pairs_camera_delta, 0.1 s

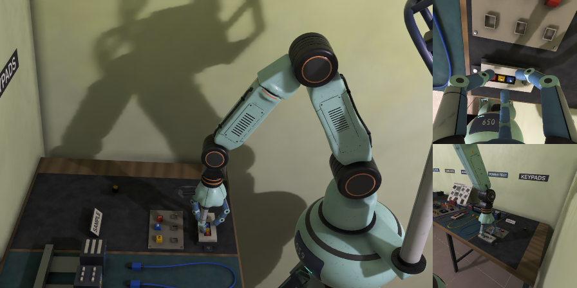R -30 228 1453, -11 83 55, 27 -50 82, 42, tips 0 -29 146, 25 15 146, -25 15 146. Base. Camera 1883, 11 -83 -55

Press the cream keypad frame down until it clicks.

position x=-2 y=-4 z=+5 rotation rx=-0.7 ry=+5.6 rz=+3.7 grip=-4 thumb thumb_x=+0 thumb_y=+1 thumb_z=-1 index index_x=-2 index_y=-1 index_z=+0 middle middle_x=+2 middle_y=-1 middle_z=+0
